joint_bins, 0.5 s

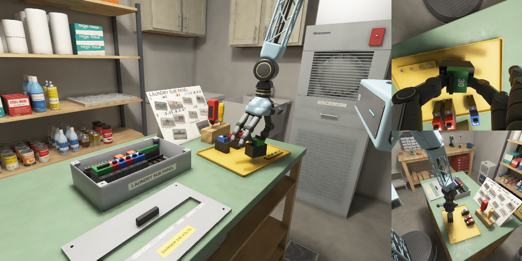R joints 47 42 14 129 -36 12 -58, 466 -264 111, 2 3 -100, 55 84 4, 35, tips 0 -30 175, 30 107 171, 0 28 178, -30 101 174. Torso joints 706. Camera 252 626 424, 47 -82 -31, -86 -50 1

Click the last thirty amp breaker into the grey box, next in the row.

138 112 145 130 139 145 127 34 128 127 128 128 120 132 128 129 129 128 125 129 128
